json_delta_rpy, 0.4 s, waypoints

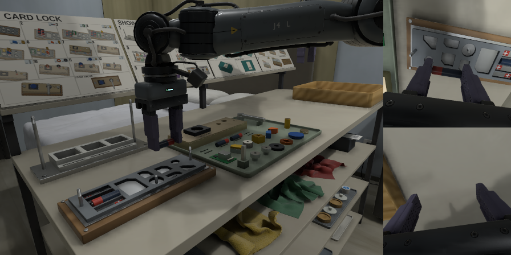R 428 -346 222, 0 0 -100, 0 100 0, 94. L 355 487 96, 0 -1 -100, 0 100 -1, 49. Base. Camera -42 778 271, 70 -65 -29, -69 -73 -3

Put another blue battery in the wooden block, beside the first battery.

{"right": {"position": {"x": 0.1, "y": 0.1, "z": 0.0}}, "left": {"position": {"x": -30.6, "y": 132.5, "z": -7.4}, "rotation": {"roll": 0.3, "pitch": 0.1, "yaw": 0.1}, "grip": 0.42}, "base": {"forward": -0.1, "left": 0.0, "turn_left": 0.0}}
